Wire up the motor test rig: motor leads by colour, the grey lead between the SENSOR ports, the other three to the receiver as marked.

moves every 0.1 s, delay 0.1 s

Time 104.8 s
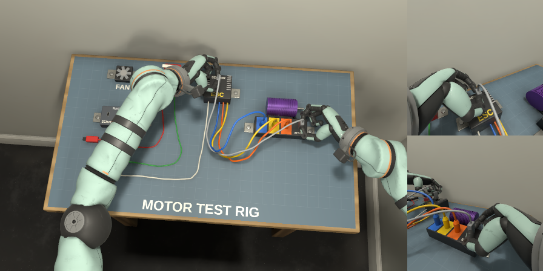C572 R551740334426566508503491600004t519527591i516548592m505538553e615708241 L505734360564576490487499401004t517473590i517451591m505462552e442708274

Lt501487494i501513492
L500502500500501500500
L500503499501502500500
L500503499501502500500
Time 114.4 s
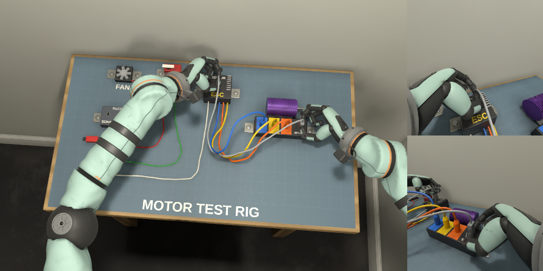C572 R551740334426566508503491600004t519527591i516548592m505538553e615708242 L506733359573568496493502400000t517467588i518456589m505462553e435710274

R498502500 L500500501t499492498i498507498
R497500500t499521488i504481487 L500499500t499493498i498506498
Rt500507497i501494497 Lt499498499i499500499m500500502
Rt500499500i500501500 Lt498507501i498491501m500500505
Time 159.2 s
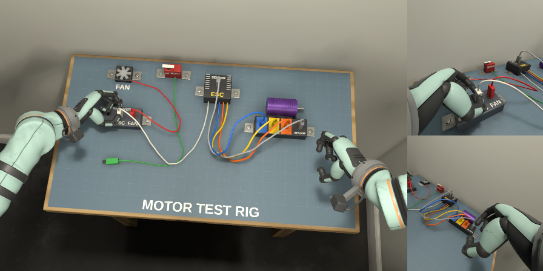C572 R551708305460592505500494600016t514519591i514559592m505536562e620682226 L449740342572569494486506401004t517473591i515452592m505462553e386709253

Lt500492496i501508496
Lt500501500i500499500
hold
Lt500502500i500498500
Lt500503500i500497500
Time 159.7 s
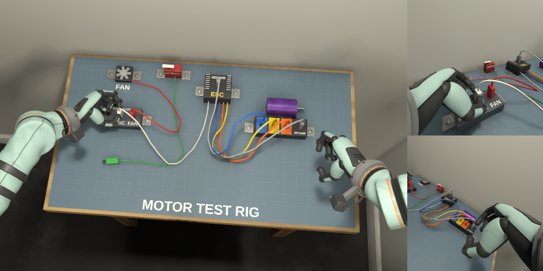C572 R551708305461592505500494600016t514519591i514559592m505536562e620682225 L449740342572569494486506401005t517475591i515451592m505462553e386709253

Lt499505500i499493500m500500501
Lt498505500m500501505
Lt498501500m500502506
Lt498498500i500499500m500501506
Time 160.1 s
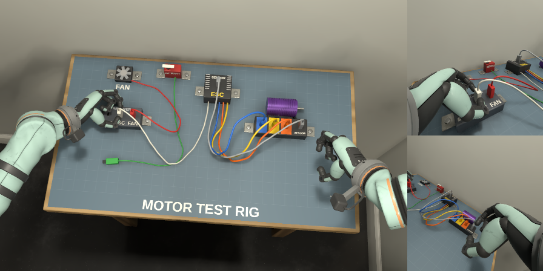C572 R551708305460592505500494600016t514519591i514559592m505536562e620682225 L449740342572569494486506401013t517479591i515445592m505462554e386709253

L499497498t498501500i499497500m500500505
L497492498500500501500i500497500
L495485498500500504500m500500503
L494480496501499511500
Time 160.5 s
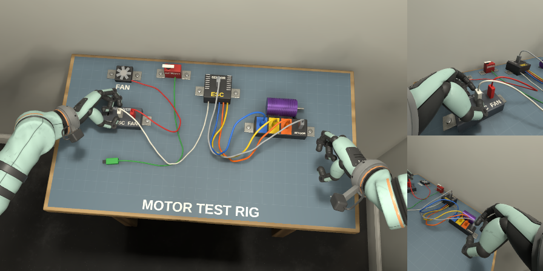C572 R551708305461592505500494600016t514519591i514559592m505536562e620682225 L448739342572569494486506401014t514480591i514442592m505464561e386708253

L495477493501499518500t500500499e503467499
L496478489501498525500t500499500e505462498
L497479485501498529500
L499483481501498530500
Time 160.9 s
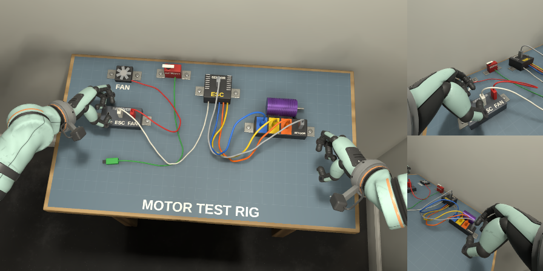C572 R551708305461592505500494600016t514519591i514559592m505536562e620681225 L445731339552586496487504401015t514480590i514441592m505464562e386695251

L500488479502497531500
L501492478502497531500
L503497477501498531500
L505502476501498531500
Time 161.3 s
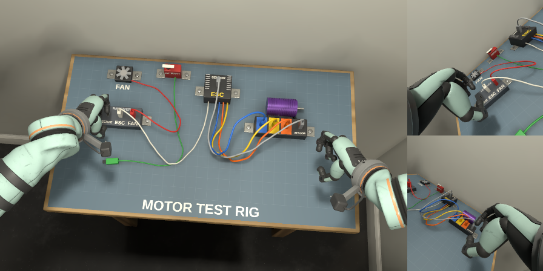C572 R551708305460592505500494600016t514519591i514559592m505536562e620681225 L444726331508600501490501401015t514480591i514441592m505464562e389683250

L506505477501498531500
L506509478501498531500
L506514479501498530500e532488517
L506517482500498527500
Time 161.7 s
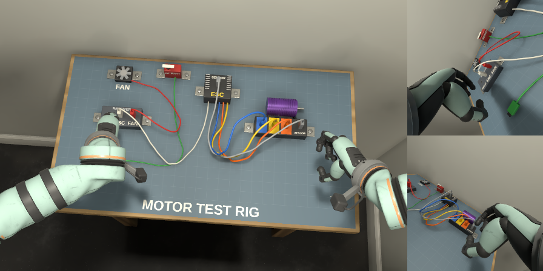C572 R551708305460592505500494600016t514519591i514559592m505536562e620681225 L444728322462592503493501400015t514480591i514441592m505464562e398676254

L505519486500498523500
L503517491500499516500
L501514494500499511500
L500508496
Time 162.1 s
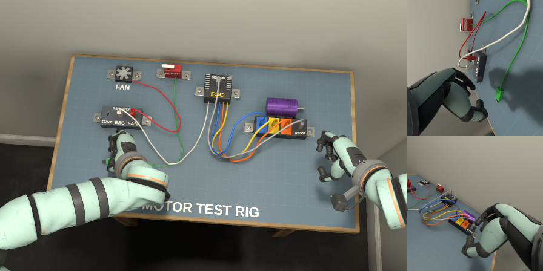C572 R551708305460592505500494600016t514519591i514559592m505536562e620682225 L445735316433574503495500400015t514480591i514441592m505464562e410674260

hold
L499499499
hold
L499500499
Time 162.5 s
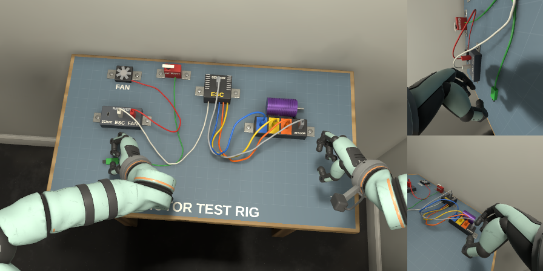C572 R551708305460592505500494600016t514519591i514559592m505536562e620682225 L445737316430571503496500400015t514480591i514441592m505464562e413674262

L498504498500498500500
L497509497500496500500
L497511498500496500500
L498511498500496500500
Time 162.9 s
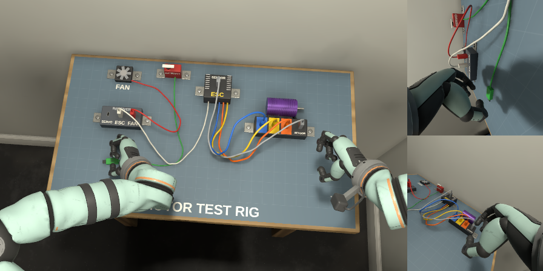C572 R551708305460592505500494600016t514519591i514559592m505536562e620682225 L444741315429571500500500400015t514480591i514441592m505464562e413675263

L499511498500496500500
L499511498500496500500
L499508499
L499505499500499500500
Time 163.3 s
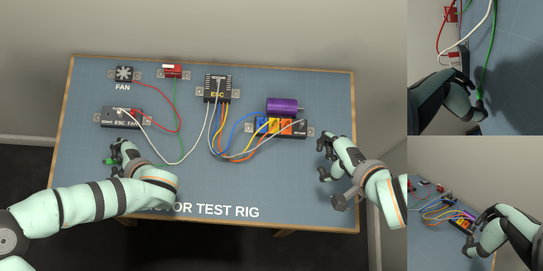C572 R551708305460592505500494600016t514519591i514559592m505536562e620682225 L444746315429571496505500400015t514480591i514441592m505464562e416677265

hold
hold
Lt500498500i500503500
Lt500496500i500506500
hold
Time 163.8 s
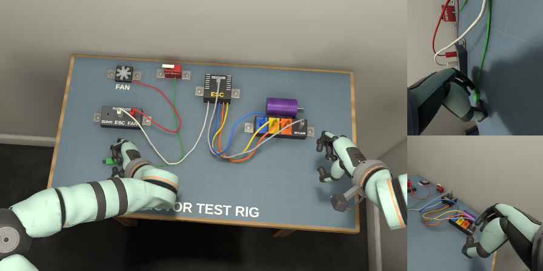C572 R551708305460592505500494600016t514519591i514559592m505536562e620682225 L444747315429571495506499400014t514479591i514442592m505464562e417678265

Lt501497500i501506500
Lt501498500i501506500
Li501506500
Lt500498500i500506500
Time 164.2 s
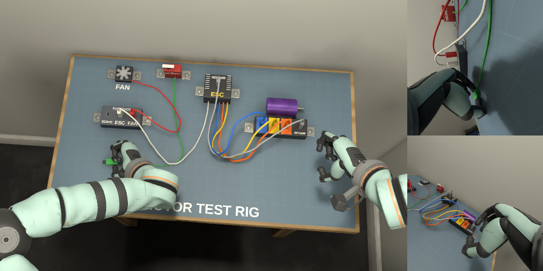C572 R551708305460592505500494600016t514519591i514559592m505536562e620682225 L444747315429571496506500400006t515475591i515449592m506464562e417678265

Lt500497500i501506500
Lt500498498i501503498m500500499
L499500499t500495497i501506496m500500498
Lt501492495i502508494m500500497
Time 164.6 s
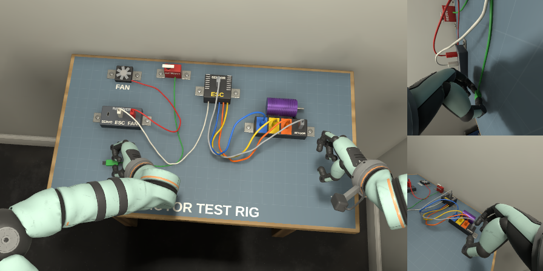C572 R551708305460592505500494600016t514519591i514559592m505536562e620682225 L444747315429571496506500400004t515475591i516452592m506464562e417678265

hold
Lt501490496i502510495m500500497
Lm500500497
Lt501491497
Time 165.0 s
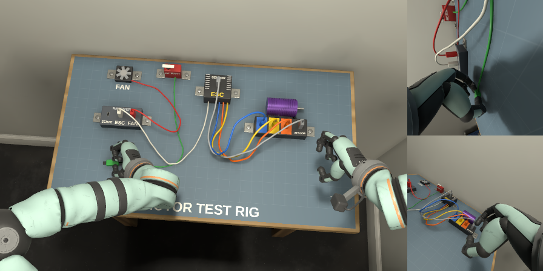C572 R551708305460592505500494600016t514519591i514559592m505536562e620682225 L444747315429571496506500400003t515474590i517452592m506464559e417678265

L500499499m500500497
L499493499
L499486500500500499500
L498481501500501492500t501494498i500507496m500500498
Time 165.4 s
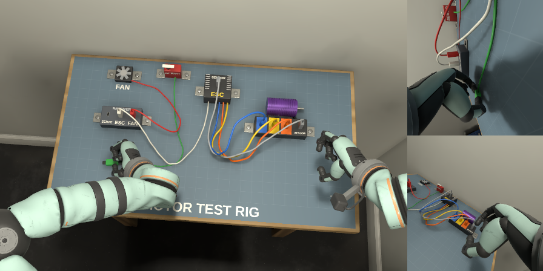C572 R551708305460592505500494600016t514519591i514559592m505536562e620682225 L444745315429571495506499400003t515474590i517452592m506464556e416678265

L496480502500501485500t501496499i500505497
L494480504501501482500m500499498
L494482506501501481500i500505497
L494483507500501481500
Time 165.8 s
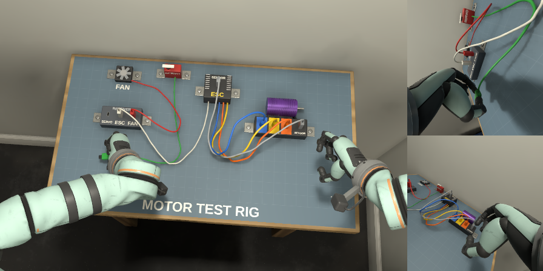C572 R551708305460592505500494600016t514519591i514559592m505536562e620682225 L443737317447585497504499400004t515474591i516452592m506463554e407676260

L494484508500501481500
L494485510500502481500
L493486511501502481500
L493488512501501481500
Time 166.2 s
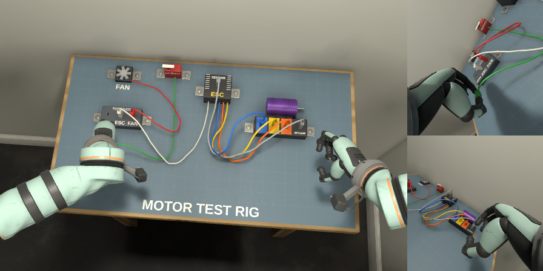C572 R551708305460592505500494600016t514519591i514559592m505536562e620682225 L441732321474596497501498400004t515475591i515452592m506463553e396678253

L493490512500501481500
L493491513500501481500
L493492514501501482500
L492494515501501482500t500495498
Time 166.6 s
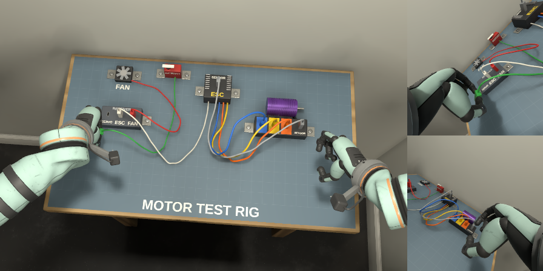C572 R551708305460592505500494600016t514519591i514559592m505536562e620682225 L439728328502600497499497400004t515475591i515452592m506463553e389681249

L492497515500502481500
L493499515500502481500
L494500515501501481500t500494497i501506496
L494502515501501481500t500496498i501505497
